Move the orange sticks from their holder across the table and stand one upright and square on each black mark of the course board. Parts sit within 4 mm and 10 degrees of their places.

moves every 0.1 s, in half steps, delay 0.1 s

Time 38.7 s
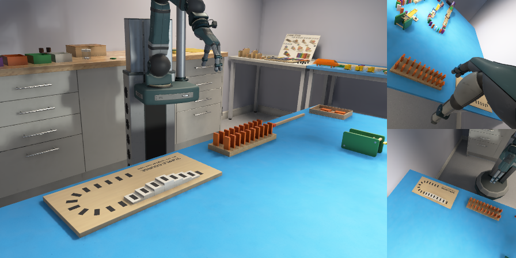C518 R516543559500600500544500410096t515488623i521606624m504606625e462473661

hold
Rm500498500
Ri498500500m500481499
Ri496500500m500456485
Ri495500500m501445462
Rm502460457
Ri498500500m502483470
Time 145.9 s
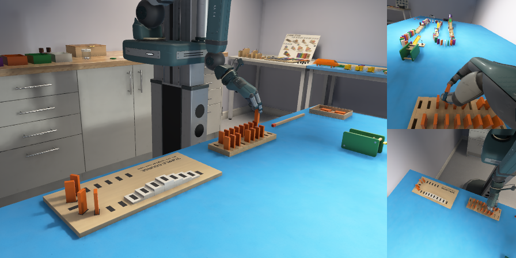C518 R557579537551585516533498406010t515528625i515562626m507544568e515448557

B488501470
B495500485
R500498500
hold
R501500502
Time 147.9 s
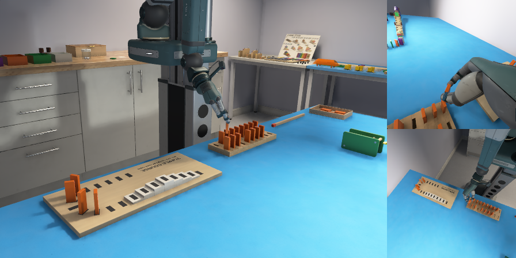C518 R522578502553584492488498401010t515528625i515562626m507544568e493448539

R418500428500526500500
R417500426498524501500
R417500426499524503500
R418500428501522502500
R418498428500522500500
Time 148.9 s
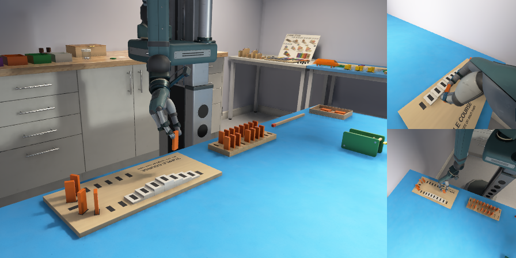C518 R481578463546584472450499413010t515528625i515562626m507544568e466452529

R416500429501516502500
R418500428498516501500
R418500428498516501500
R416498429498514501500
R417498431498514501500
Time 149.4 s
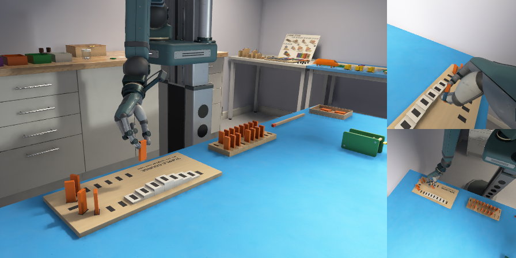C518 R461579444541585466439499421010t515528625i515562626m507544568e456457525

R417498431500514500500
R419500430500512500500
R419500430498512501500
R422500435498510501500
R428498441498510501500
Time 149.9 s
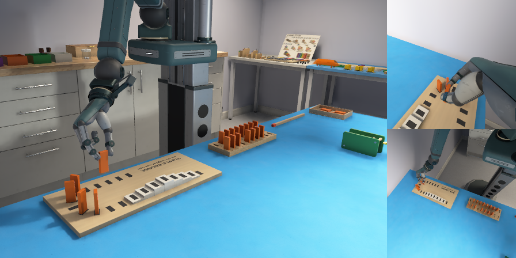C518 R442579426538584462431499428010t515528625i515562626m507544568e447467521

R444498452
R456498466500506500500
R475500482
hold
hold
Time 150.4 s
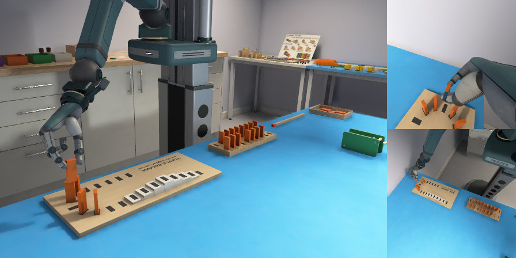C518 R431579416536585461428499431010t515528625i515562626m507544568e444474520

hold
R499516498
R498536497
R499558498
R500568500
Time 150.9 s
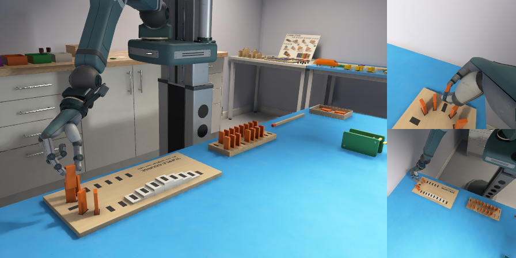C518 R431585416536585461428499431010t515528625i515562626m507544568e443479519

R500558500
R498536501
R498520501
R499512503
hold
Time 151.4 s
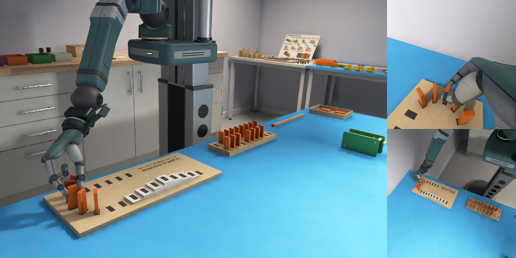C518 R431595416536585461428499431010t515528625i515562626m507544568e443488517

hold
Rt500503499i500497499
Rt500501500i500499500
Rt500499500i500501500
Rt500497500i500503500
Rt500495500i500505500
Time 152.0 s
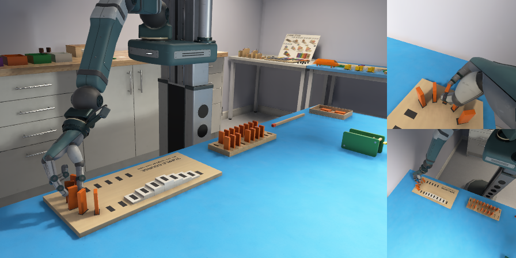C518 R431595416536585460428499431012t515527625i515563626m507544568e443488517

Rt500494500i500507500m500500502
Rt500498500
Rm500500502
Rm500500502
Rm500500502
R500498500i500499500m500500502
R500486500m500500502
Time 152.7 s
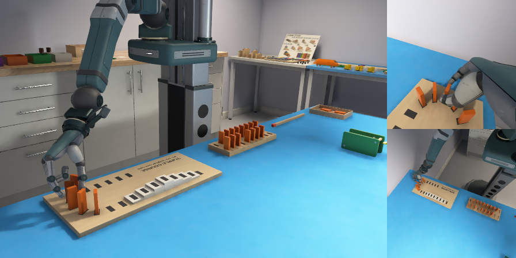C518 R431595416536585460428499431019t515523625i515570626m507544572e443488517

R501472502t500501500m500500502
R507466508501496502500
R516472516502494503500m500500501
R532484527506490506500
R547492540509486507500
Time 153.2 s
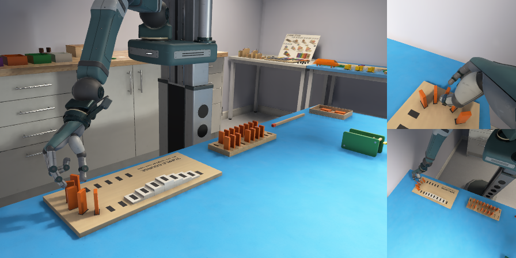C518 R434589420535586463430498428018t515524625i515569626m507544574e444479518

R562496554511480510500
R576498564510476513500
R580500569510474513500
R583500569511472514500
R583500569511470514500
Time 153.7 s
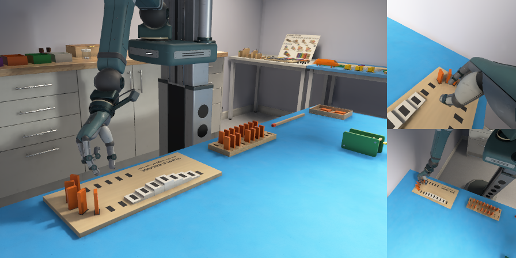C518 R450588435532592476445498416018t515524625i515569626m507544574e452467521

R583498569511468514500
R582498568509468515500
R581500566506466515500
R580500564506466515500
R579500562506466515500
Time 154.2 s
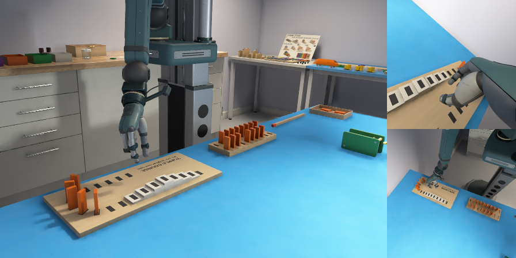C518 R470588454523597491472498404018t515524625i515569626m507544574e463458525

R576500562504466514500
R572500559502466515500
R570500559501466513500
R570498559501466513500
R568498560501466513500
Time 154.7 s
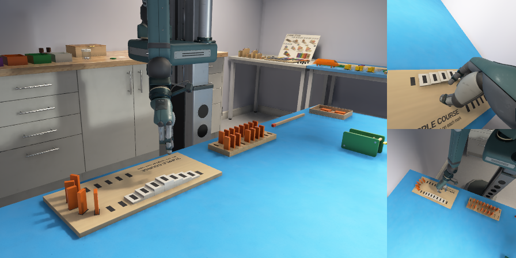C518 R489588471510599498506498400018t515524625i515569626m507544574e473453528

R567500558500466512500
R565500554498466513500
R563500555498466513500
R563500555497466511500
R563500555496466509500
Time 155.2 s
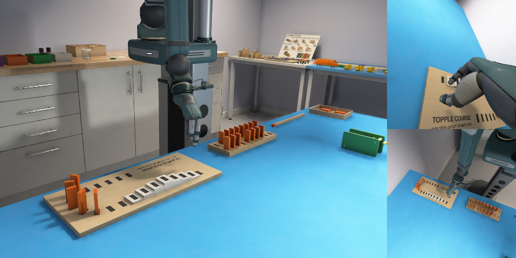C518 R503588485499600498534498406018t515524625i515569626m507544574e484450533

R563500555494466510500
R560500555494466510500
R557500552496468509500
R552500548495470508500
R541502538494476506500
